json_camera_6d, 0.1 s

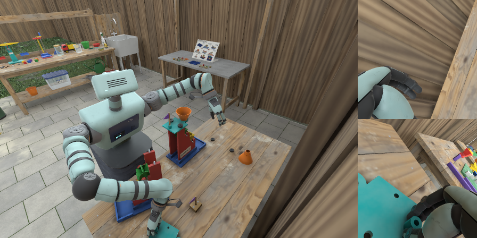R -100 488 737, 2 81 59, -52 51 -68, 11, tips 12 27 104, 20 49 105, 5 51 105. L 187 7 821, 23 74 63, -45 -49 75, 49, tips 13 -9 104, 18 -70 106, 3 -69 105. Base. Camera 867, -3 -81 -59
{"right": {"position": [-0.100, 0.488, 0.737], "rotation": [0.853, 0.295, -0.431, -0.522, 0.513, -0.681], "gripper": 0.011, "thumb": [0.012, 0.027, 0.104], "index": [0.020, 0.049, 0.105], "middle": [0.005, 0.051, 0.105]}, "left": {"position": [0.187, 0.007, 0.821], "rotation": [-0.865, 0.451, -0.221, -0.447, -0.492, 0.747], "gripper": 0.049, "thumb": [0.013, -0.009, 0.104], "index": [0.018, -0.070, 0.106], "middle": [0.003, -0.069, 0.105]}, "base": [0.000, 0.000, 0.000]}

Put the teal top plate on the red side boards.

{"right": {"position": [-0.101, 0.466, 0.720], "rotation": [0.853, 0.295, -0.431, -0.522, 0.513, -0.682], "gripper": 0.000, "thumb": [0.014, 0.044, 0.098], "index": [0.018, 0.040, 0.102], "middle": [0.005, 0.044, 0.102]}, "left": {"position": [0.187, 0.007, 0.821], "rotation": [-0.864, 0.452, -0.220, -0.447, -0.492, 0.747], "gripper": 0.049, "thumb": [0.013, -0.009, 0.104], "index": [0.018, -0.070, 0.106], "middle": [0.003, -0.070, 0.105]}, "base": [0.000, 0.000, 0.000]}
